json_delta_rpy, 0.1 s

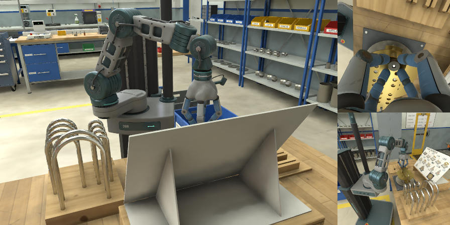R 373 291 171, 0 0 -100, 99 -17 0, 30, tips 0 -24 157, 25 0 157, 0 24 157, -25 0 157. Base. Camera 1240 204 561, -93 -3 -37, -2 100 -2

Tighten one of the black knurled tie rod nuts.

{"arm": {"rotation": {"roll": 0.0, "pitch": 0.0, "yaw": 12.9}, "grip": 0.20}}
